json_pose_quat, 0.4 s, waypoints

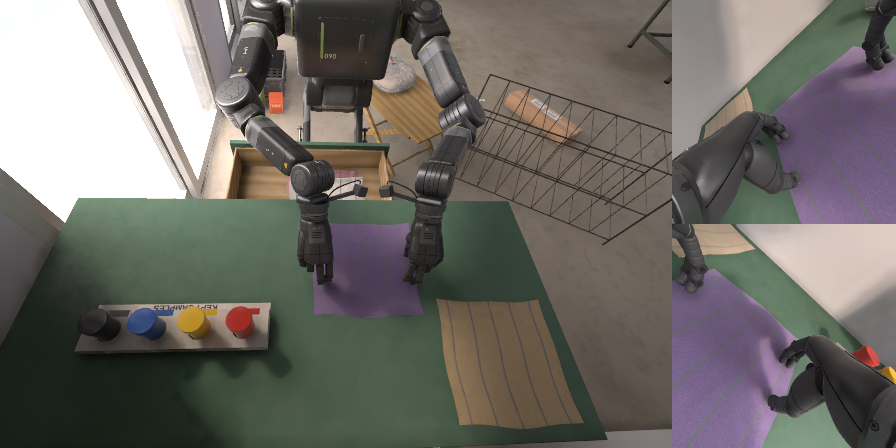R 712 -62 837, 1 2 -100, 100 7 1, 52, tips 15 14 125, 24 80 125, 6 80 125, -10 40 66, -22 39 59. L 714 147 837, 1 -2 -100, -100 7 -1, 52, tips 15 -13 124, 24 -80 125, 6 -80 125, -10 -41 66, -22 -39 60. Base. Camera 1052 -80 1529, -55 6 -83, 3 100 6
{"right": {"position": [0.712, -0.062, 0.837], "rotation": [0.003, -0.682, -0.731, -0.009], "gripper": 0.052, "thumb": [0.015, 0.014, 0.125], "index": [0.024, 0.080, 0.125], "middle": [0.006, 0.080, 0.125], "ring": [-0.010, 0.040, 0.066], "little": [-0.022, 0.039, 0.059]}, "left": {"position": [0.714, 0.147, 0.837], "rotation": [0.002, 0.681, -0.732, 0.010], "gripper": 0.052, "thumb": [0.015, -0.013, 0.124], "index": [0.024, -0.080, 0.125], "middle": [0.006, -0.080, 0.125], "ring": [-0.010, -0.041, 0.066], "little": [-0.022, -0.039, 0.060]}, "base": [0.000, 0.000, 0.000]}

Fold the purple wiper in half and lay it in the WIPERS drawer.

{"right": {"position": [0.712, -0.062, 0.833], "thumb": [0.015, 0.013, 0.125], "index": [0.024, 0.081, 0.125], "little": [-0.021, 0.039, 0.059]}, "left": {"position": [0.714, 0.147, 0.833], "little": [-0.021, -0.040, 0.059]}}
